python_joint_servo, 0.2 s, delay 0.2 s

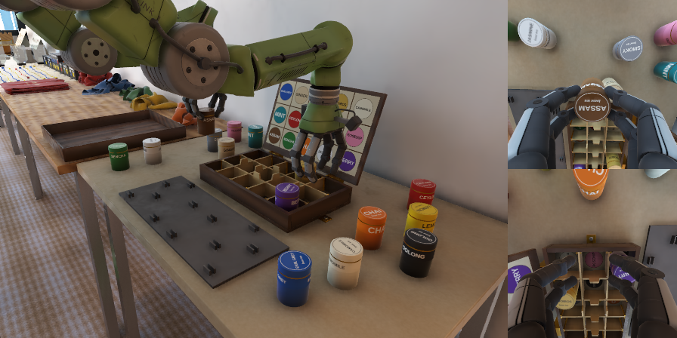R joints 0 8 31 59 139 120 -40, 549 -201 890, 1 0 -100, -100 2 -1, 49, tips 18 -32 147, 18 33 147, -18 33 147, -18 -33 146. L joints 2 12 19 79 125 140 -57, 535 213 937, 0 1 -100, 100 -2 0, 33, tips 18 25 146, 18 -25 146, -18 -25 146, -18 25 146. Torso joints 827. Base. Camera -14 -642 1189, 60 70 -39, 76 -65 1
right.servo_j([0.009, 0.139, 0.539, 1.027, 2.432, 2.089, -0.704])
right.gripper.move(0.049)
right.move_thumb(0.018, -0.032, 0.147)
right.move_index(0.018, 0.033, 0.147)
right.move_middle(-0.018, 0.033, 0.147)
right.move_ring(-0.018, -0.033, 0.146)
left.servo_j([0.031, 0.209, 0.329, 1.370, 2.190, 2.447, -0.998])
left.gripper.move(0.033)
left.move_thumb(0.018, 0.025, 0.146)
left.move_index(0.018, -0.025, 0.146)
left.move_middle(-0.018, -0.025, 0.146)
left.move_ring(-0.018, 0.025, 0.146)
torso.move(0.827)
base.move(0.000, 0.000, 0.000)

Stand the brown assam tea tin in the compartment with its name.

right.servo_j([0.211, -0.087, 0.662, 1.173, 2.380, 2.170, -0.954])
right.move_thumb(0.018, -0.033, 0.147)
right.move_ring(-0.018, -0.033, 0.147)
left.servo_j([-0.194, 0.112, 0.362, 1.465, 2.135, 2.527, -0.833])
left.gripper.move(0.019)
left.move_thumb(0.018, 0.014, 0.143)
left.move_index(0.018, -0.009, 0.142)
left.move_middle(-0.018, -0.010, 0.142)
left.move_ring(-0.018, 0.009, 0.142)
